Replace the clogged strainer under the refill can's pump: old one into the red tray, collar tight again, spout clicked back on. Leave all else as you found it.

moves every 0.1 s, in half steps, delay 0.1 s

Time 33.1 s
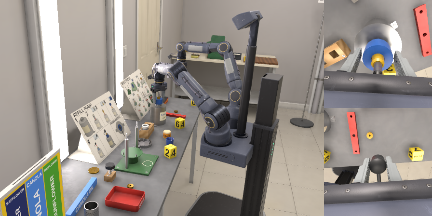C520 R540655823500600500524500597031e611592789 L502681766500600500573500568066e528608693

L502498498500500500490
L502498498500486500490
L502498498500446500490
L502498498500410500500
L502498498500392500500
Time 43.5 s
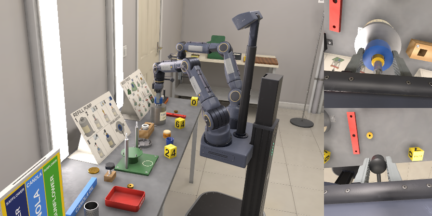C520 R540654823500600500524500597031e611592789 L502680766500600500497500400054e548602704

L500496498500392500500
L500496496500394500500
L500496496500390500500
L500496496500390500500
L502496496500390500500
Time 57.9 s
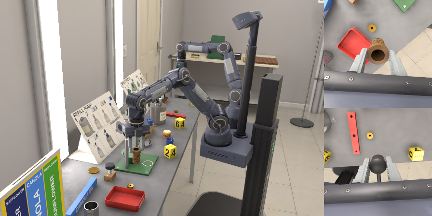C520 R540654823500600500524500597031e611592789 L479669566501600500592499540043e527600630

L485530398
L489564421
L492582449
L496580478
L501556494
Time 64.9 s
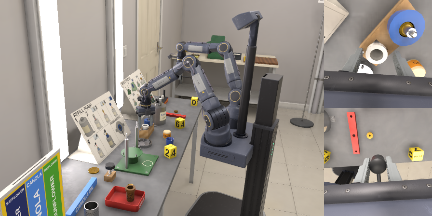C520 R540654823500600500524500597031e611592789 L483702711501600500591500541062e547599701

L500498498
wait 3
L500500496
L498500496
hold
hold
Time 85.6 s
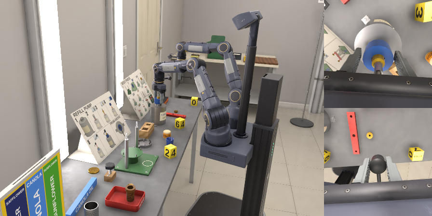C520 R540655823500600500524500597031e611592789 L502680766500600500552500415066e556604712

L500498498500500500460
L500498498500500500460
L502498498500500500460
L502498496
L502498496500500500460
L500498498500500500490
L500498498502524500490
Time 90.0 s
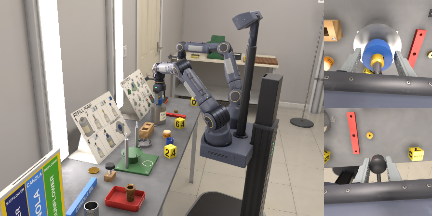C520 R540655823500600500524500597031e611593789 L502681766500600500524500597066e535605696

L500498496500388500500
L500498498500388500500
L500498498500388500500
L500500498500388500500
L502500498500390500500
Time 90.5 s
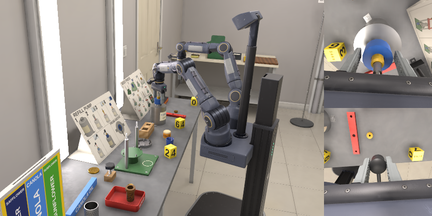C520 R540655823500600500524500597031e611592789 L502681766500600500430500572066e540603699

L502498496500390500500
L502498496500390500500
L500498496500390500500e522502520
L500498498500388500500
L500498498500388500500
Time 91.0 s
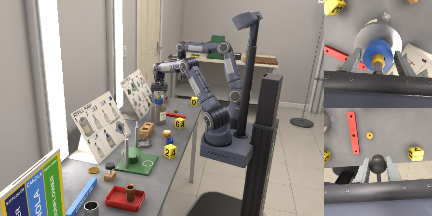C520 R540655823500600500524500597031e611593789 L502681766500600500402500479066e545602703

L502498498500390500500
L502500496500390500500
L500500496500388500500
L500498498500390500500
L500498498500390500500e522508522
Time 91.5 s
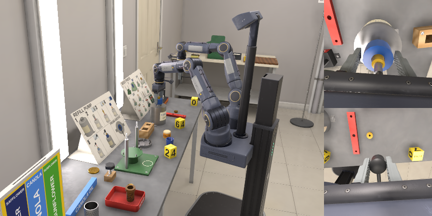C520 R540655823500600500524500597031e611593789 L502681766500600500465500406066e551603707

L502498498502388500500
L502500496500390500500
L500498496500414500500
L500498498500458500500
hold
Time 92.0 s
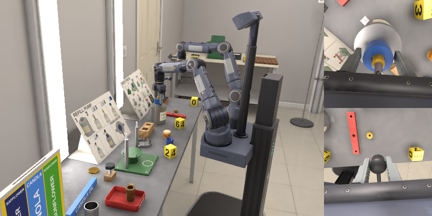C520 R540655823500600500524500597031e611592789 L502681766500600500551500414066e556604712

hold
L500500496500500500500
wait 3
L502498498500500500460
L502498498500500500460
L500498498502500500460
hold
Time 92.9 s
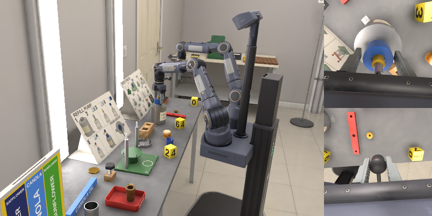C520 R540655823500600500524500597031e611592789 L502681766500600500552499415064e556604712

L500498496500500500460
L500498498500500502490
L500498498500508502490
L500498498500546500490
L500498498500586500500
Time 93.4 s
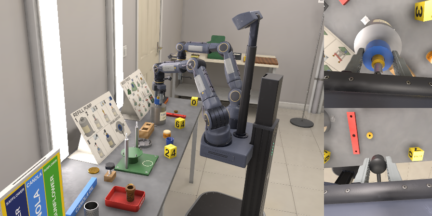C520 R540655823500600500524500597031e611592789 L502681766500600500547500412055e556604712

L500498498500606500500
L500498498502612500500
L500498498502610500500e481498488
L500498498500610500500
L500498498500608500500
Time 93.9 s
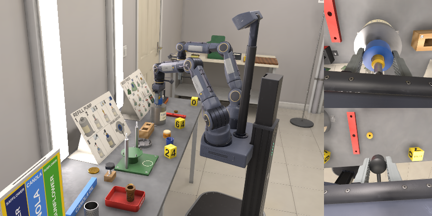C520 R540655823500600500524500597031e611592789 L502681766500600500455500411055e551603708

L500498500500612498500
L500498500500612498500
L500498500502610500500
L500498500502608500500
L502498500502610498500
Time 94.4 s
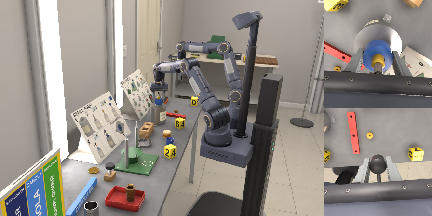C520 R540654823500600500524500597031e611592789 L502681766500600499400500491055e546602704

L502498500502612498500
L502498500502612498500
L502498500500610498500e481506490
L502498500500610498500
L502498500500610498500
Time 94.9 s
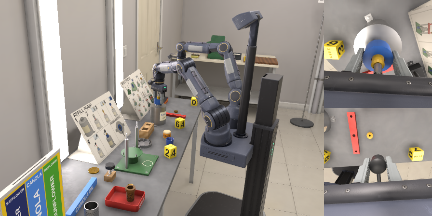C520 R540654823500600500524500597031e611592789 L502681766499600500439500579055e540603700

L502498498500612498500
L502498498500612498500
L502498498500610500500
L502498498500610500500
L502498498500604500500
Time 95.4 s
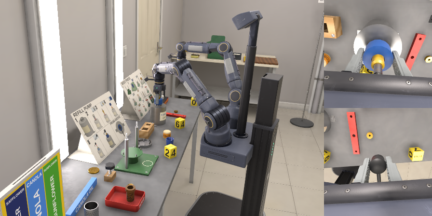C520 R540655823500600500524500597031e611592789 L502681766500600500534500594055e534605696

L502496498500566500500
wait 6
L504494498
hold
hold
L504494498500500500511
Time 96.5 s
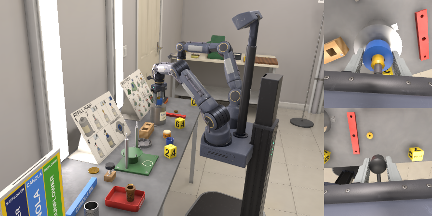C520 R540655823500600500524500597031e611592789 L502681766500600500568500574055e532606695

hold
hold
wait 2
L500498496
L498500496498476500500
L500500496500434500500
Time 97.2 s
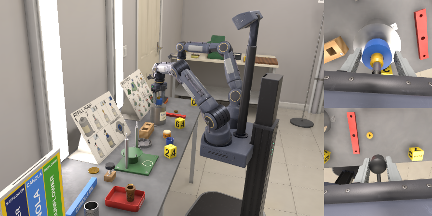C520 R540655823500600500524500597031e611592789 L502681766500600500566500575066e532606695

L502500498500404500500e521494514
L500498498500390500500
L500498498500388500500
L500498496500390500500
L502498496500392500500
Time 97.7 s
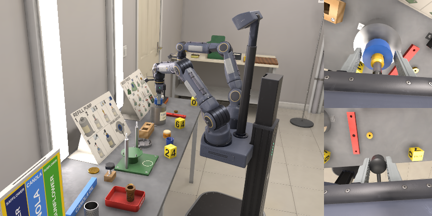C520 R540655823500600500524500597031e611592789 L502681766500600500483500599066e536604698

L502498498500390500500
L500500498500388500500
L500500498500388500500
L500498496500388500500e524500520
L502498496500390500500
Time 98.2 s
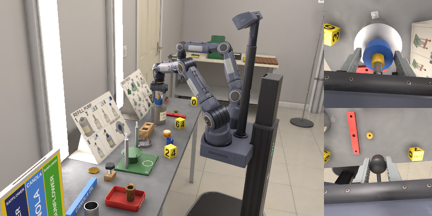C520 R540655823500600500524500597031e611592789 L502681766500600500408500538066e541603701

L502498498500390500500
L500498498500392500500
L500498498500388500500
L500498496500388500500
L502498496500390500500
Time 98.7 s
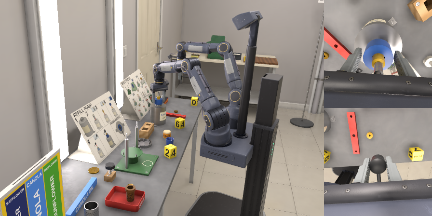C520 R540655823500600500524500597031e611593789 L502681766500600500418500442066e547602705

L502500496500390500500
L502500498500388500500
L500498498500390500500e522508522
L500498498500390500500
L500498498500390500500
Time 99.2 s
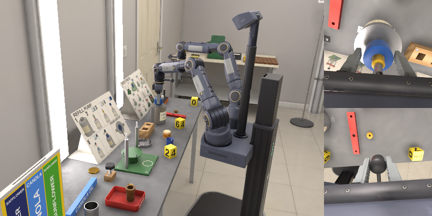C520 R540654823500600500524500597031e611592789 L502681766500600500505500400066e553603709

L500498496500412500500
L500498496500456500500
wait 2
L502500498
hold
L502500498
